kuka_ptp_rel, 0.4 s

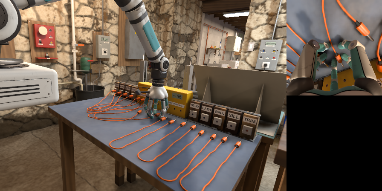R joints 3 53 87 0 40 -8, 655 -28 775, 0 0 -100, 100 8 0, 44, tips 0 -30 147, 29 -9 147, 18 24 147, -18 25 147, -29 -9 147. Torso joints 664. Base. Camera 4 -519 1074, 72 65 -24, 68 -74 6

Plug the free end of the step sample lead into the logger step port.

PTP_REL {A1 0.02, A2 0.31, A3 -0.26, A4 0.00, A5 -0.02, A6 -0.01}
GRIP(21.5)
SET_thumb({thumb_x 0.0, thumb_y 13.6, thumb_z 0.6})
SET_index({index_x -11.3, index_y 3.7, index_z 0.2})
SET_middle({middle_x -8.0, middle_y -10.9, middle_z 0.5})
SET_ring({ring_x 7.1, ring_y -10.2, ring_z -0.1})
SET_little({little_x 12.7, little_y 4.1, little_z 0.0})
